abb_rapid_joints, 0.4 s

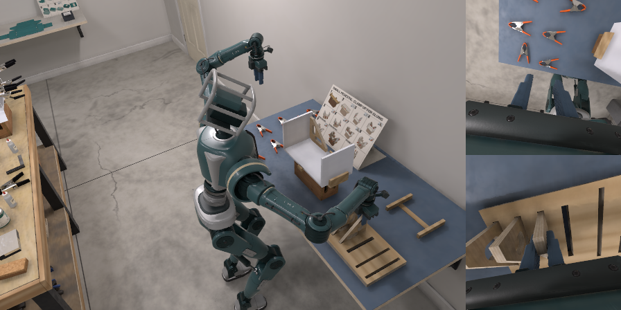R joints 79 66 -84 92 -95 86 19, 469 -392 881, 0 0 -100, 13 -99 0, 13. L joints 167 61 -131 99 -53 115 -140, 330 360 1222, -1 0 -100, 11 -99 0, 34. Torso joints 363. Base. Camera -229 -1200 2163, 17 74 -65, 94 -32 -12
T_ROB_R: MoveAbsJ [78.6,66.2,-83.7,92.2,-94.8,86.1,18.6], vmax, fine, tool0;
T_ROB_R: g_MoveTo 12.6;
T_ROB_L: MoveAbsJ [167.2,61.2,-131.1,99.1,-52.9,115.1,-140.1], vmax, fine, tool0;
T_ROB_L: g_MoveTo 34.4;
Set_torso [363.0];
Set_base [0.0,0.0,0.0];

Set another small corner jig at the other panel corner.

T_ROB_R: MoveAbsJ [82.1,66.1,-81.7,92.4,-93.3,91.3,18.6], vmax, fine, tool0;
T_ROB_R: g_MoveTo 0.0;
Set_base [-0.1,-0.1,0.0];
